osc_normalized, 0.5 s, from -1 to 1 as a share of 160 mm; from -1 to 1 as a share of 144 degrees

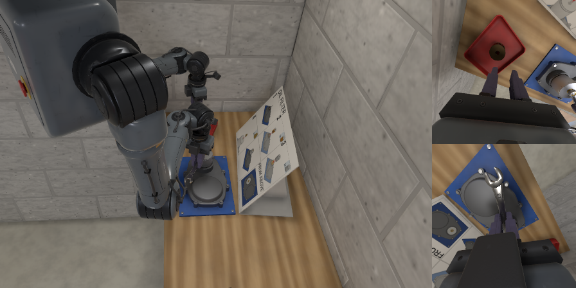R 349 -26 969, -2 -2 -100, -53 85 -1, 12. L 498 202 992, 0 0 -100, -26 -97 0, 28. Base. Camera -156 -711 1879, 47 55 -69, 80 -59 7

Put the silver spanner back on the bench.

[-0.002, -0.002, 0.104, 0.000, 0.000, 0.000, 0.99, 0.000, 0.000, 0.000, 0.000, 0.000, 0.000, 0.41, 0.001, -0.002, 0.000]
